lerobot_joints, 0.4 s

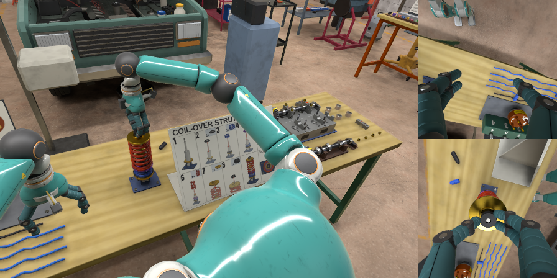R joints 131 38 -80 60 109 -101 -124, 575 -40 275, -1 0 -100, -100 6 1, 22, tips 0 -20 146, 12 19 147, -12 20 147. L joints 123 92 -74 115 -66 100 137, 419 292 263, 2 0 -100, 9 100 0, 92, tips 0 55 146, 12 -53 147, -12 -54 147. Torso joints 413. Base. Camera -79 326 850, 51 -57 -64, -71 -70 6
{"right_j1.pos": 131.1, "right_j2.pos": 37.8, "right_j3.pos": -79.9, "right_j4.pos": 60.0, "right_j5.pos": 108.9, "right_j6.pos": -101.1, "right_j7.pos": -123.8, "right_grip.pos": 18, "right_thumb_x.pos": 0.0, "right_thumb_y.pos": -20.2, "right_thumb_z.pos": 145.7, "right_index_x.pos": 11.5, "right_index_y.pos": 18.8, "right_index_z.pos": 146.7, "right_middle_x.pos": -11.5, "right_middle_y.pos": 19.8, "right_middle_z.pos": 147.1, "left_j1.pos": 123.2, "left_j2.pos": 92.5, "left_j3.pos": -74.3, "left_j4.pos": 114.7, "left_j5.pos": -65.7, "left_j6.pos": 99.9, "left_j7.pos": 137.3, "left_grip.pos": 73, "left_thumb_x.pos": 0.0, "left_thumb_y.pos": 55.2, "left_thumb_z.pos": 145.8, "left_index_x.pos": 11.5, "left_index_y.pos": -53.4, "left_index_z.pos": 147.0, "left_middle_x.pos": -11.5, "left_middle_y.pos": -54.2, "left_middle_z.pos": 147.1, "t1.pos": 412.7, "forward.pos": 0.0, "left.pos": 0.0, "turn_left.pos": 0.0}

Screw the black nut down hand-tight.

{"right_j1.pos": 133.2, "right_j2.pos": 38.7, "right_j3.pos": -84.5, "right_j4.pos": 61.2, "right_j5.pos": 112.4, "right_j6.pos": -98.5, "right_j7.pos": -73.4, "right_grip.pos": 4, "right_thumb_x.pos": 0.0, "right_thumb_y.pos": -2.6, "right_thumb_z.pos": 138.8, "right_index_x.pos": 11.5, "right_index_y.pos": 7.2, "right_index_z.pos": 142.7, "right_middle_x.pos": -11.5, "right_middle_y.pos": 6.3, "right_middle_z.pos": 142.6, "left_j1.pos": 123.2, "left_j2.pos": 92.5, "left_j3.pos": -74.3, "left_j4.pos": 114.7, "left_j5.pos": -65.7, "left_j6.pos": 99.8, "left_j7.pos": 137.3, "left_grip.pos": 73, "left_thumb_x.pos": 0.0, "left_thumb_y.pos": 55.4, "left_thumb_z.pos": 145.8, "left_index_x.pos": 11.5, "left_index_y.pos": -54.6, "left_index_z.pos": 146.9, "left_middle_x.pos": -11.5, "left_middle_y.pos": -54.5, "left_middle_z.pos": 147.1, "t1.pos": 413.0, "forward.pos": -0.2, "left.pos": -0.1, "turn_left.pos": 0.0}
